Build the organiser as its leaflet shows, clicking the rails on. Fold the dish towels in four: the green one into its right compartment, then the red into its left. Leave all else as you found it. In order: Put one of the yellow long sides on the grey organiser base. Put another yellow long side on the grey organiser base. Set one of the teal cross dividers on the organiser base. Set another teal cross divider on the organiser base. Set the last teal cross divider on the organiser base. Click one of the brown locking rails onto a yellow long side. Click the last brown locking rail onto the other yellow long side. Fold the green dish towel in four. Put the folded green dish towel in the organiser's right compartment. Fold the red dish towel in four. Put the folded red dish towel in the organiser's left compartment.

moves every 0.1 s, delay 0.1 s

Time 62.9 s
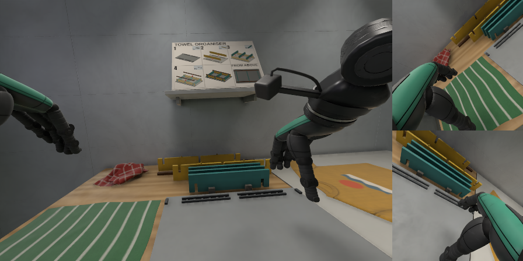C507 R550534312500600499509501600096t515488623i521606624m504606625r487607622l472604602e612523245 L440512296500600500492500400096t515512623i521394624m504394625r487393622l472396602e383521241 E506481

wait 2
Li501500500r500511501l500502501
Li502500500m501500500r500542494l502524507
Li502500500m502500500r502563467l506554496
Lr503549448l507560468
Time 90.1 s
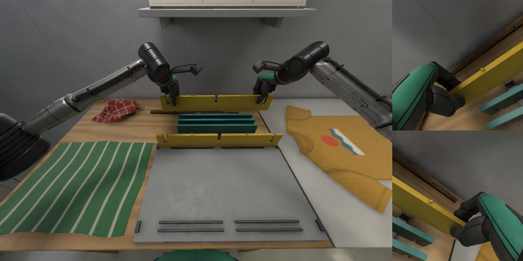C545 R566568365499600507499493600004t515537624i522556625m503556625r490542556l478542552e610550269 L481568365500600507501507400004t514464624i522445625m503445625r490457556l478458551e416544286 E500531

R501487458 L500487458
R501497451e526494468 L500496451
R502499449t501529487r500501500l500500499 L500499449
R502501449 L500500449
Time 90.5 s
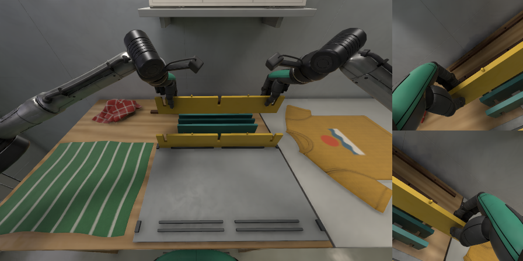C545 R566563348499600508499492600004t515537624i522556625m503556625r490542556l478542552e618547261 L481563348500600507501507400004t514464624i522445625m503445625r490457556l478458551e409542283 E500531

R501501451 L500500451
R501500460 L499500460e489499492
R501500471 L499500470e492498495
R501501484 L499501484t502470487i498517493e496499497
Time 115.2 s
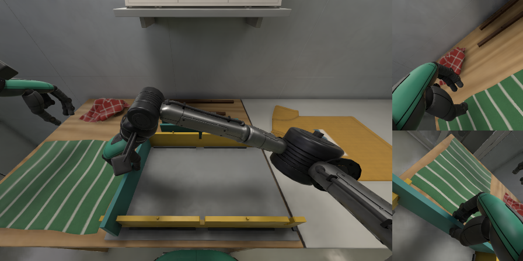C545 R458583297506600503400506502005t515535625i524555625m506555625r490543556l478542551e560556290 L401559327500600500499500400030t515476625i524431625m506431626r490460566l479461559e375527223 E500531

R501494496502500500500
R500495496502499500500
hold
hold
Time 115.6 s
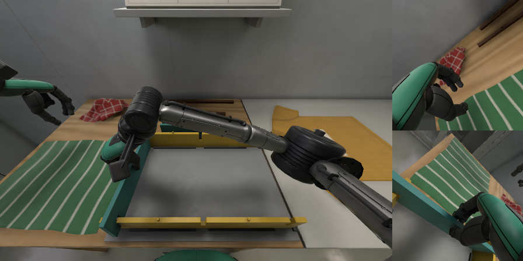C545 R458582296506600507400505502005t515535625i524555625m506556625r490543556l478542551e560555290 L401559327500600500499500400030t515476625i524431625m506431626r490460566l479461559e375527224 E500531

hold
R500500498
R500502498
R500503498
R500504499t503521492m500492496
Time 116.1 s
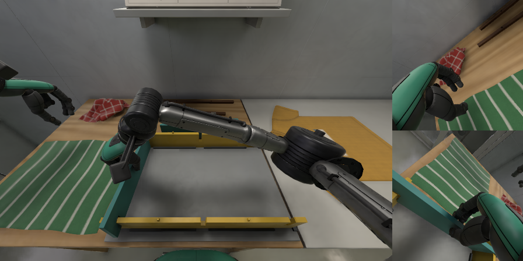C545 R458582296505600507400505502005t515535625i524555625m506555625r490543556l478542551e560555290 L401559327500600500499500400030t515476625i524431625m506431626r490460566l479461559e375527224 E500531

R500505499
R500505499501500500500
R500505499
R500505499501500500500
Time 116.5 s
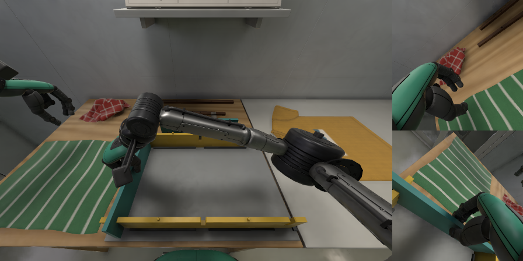C545 R458585296505600508400505502005t515535625i524555625m506555625r490543556l478542551e560557290 L401559327500600500499500400030t515476625i524431625m506431626r490460566l479461559e375527224 E500531

R500506499
R500506499501500500500
hold
hold
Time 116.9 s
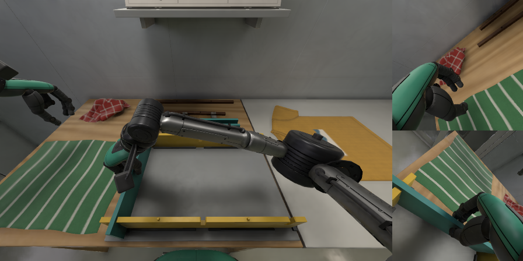C545 R458587296505599509400505502005t515535625i524555625m506555625r490543556l478542551e561558289 L401559327500600500499500400030t515476625i524431625m506431626r490460566l479461559e375527224 E500531

hold
Rt501511496i499495498m500496498
Rt500501500i500499500m500499500
Rt500499500i500501500m500501500
Rt500499500i500502500m500502500
Rt500499500i500502500m500503500
Rt500498500i500503500m500503500
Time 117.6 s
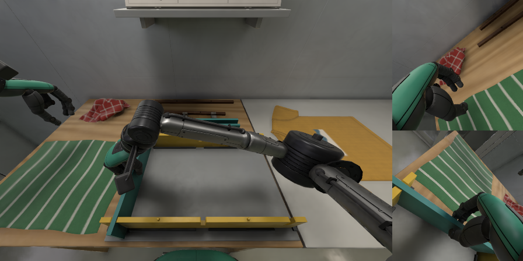C545 R458587296505599509400505502009t515533625i524557626m506557625r490543556l478542551e561558289 L401559327500600500499500400030t515476625i524431625m506431626r490460566l479461559e375527224 E500531

R500500499t500493499i500509500m500508500r500499504l500498503
Rt500494499l500499503
Rt500497499m500506500r500497504l501498506
Rr500499505l501499503
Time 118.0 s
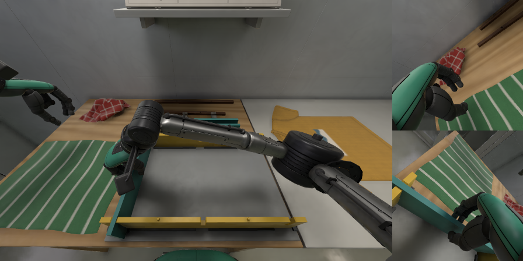C545 R458587296505599509400505502023t515527624i524565626m506565625r490542559l478541553e561558289 L401559327500600500499500400030t515476625i524431625m506431626r490460566l479461559e375527224 E500531

Rr500499505
Rr500500504l500500502
hold
hold
R501494500r500500501l501500502
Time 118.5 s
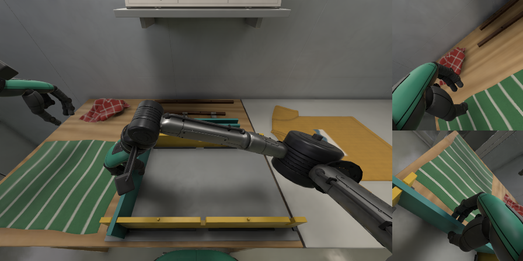C545 R458587296505599509400505502024t515527624i524566626m506567625r490540565l478540558e561558289 L401559327500600500499500400030t515476625i524431625m506431626r490460566l479461559e375527224 E500531

R501483500
R502469501
R503456503500501500500
R507458508500505500500
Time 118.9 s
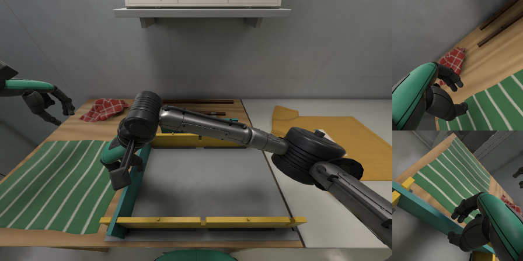C545 R458581296505599509400505502024t515527624i524566626m506567625r490540566l479540559e560555290 L401559327500600500499500400030t515476625i524431625m506431626r490460566l479461559e375527224 E500531

R512474514499512500500e507484505
R517489519499517500500
R520496522499520501500
R521498524499520501500
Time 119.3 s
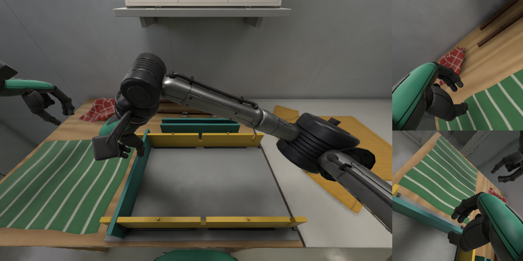C545 R463569301506600508401505516024t515527624i524566626m506567625r490540566l479540559e563548292 L401559327500600500499500400030t515476625i524431625m506431626r490460566l479461559e375527224 E500531

R521500524498519501500
R521500524498519500500
R521500524499520500500
R521499525499520500500
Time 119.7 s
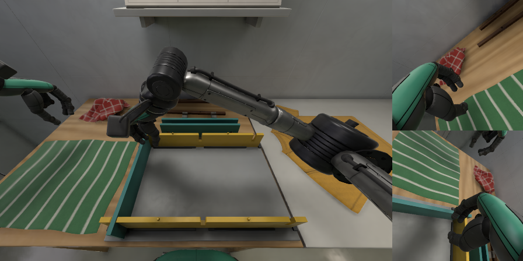C545 R472568311506600503410505543024t515527624i524566626m506567625r490540566l479540559e569549291 L401559327500600500499500400030t515476625i524431625m506431626r490460566l479461559e375527224 E500531

R521499524499519501500
R521500524499519501500
R521500524499519500500
R521500524499519500500
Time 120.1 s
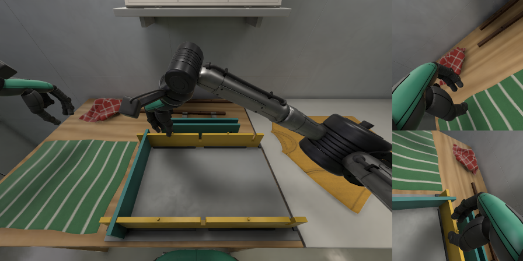C545 R480568321506600500426505567024t515527624i524566626m506567625r490540566l479540559e574548290 L401559327500600500499500400030t515476625i524431625m506431626r490460566l479461559e375527224 E500531

R521499523499519501500
R522499524499520501500
R522500524499520500500
R521500524499519500500e505494500
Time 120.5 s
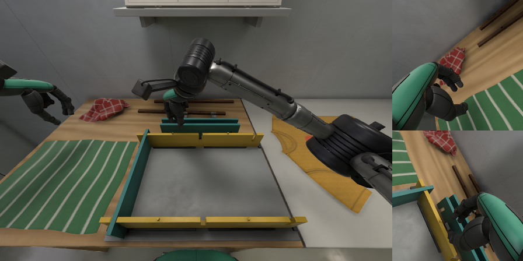C545 R489568331504600496447506585024t515527624i524566626m506567625r490540566l479540559e577548290 L401559327500600500499500400030t515476625i524431625m506431626r490460566l479461559e375527224 E500531

R521500524499519500500
R522499524499519501500
R521499524499520501500
R520500523499520500500t500501500i500499500m500499500
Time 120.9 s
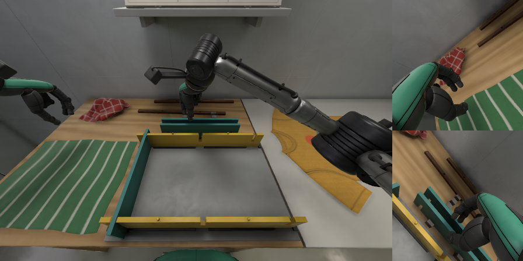C545 R498568341502600493472507596024t515527624i524566626m506567625r490540566l479540559e579546290 L401559327500600500499500400030t515476625i524431625m506431626r490460566l479461559e375527224 E500531

R517501520499519500500t500506499i499496499m500497499r500500498l500500499
R515506515500515500500t500501500i500499500m500499500r500500499l500499500
R511514511500508500500t500499501i500501500r500500501
R506516506r500500501l500500501
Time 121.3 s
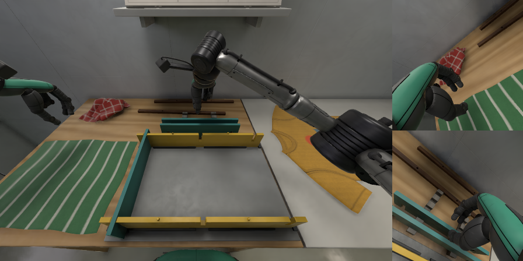C545 R506569349499600491498509600019t515530624i523563625m506565625r490540565l479539559e578546290 L401559327500600500499500400030t515476625i524431625m506431626r490460566l479461559e375527224 E500531

hold
R500501500
R500499500
hold
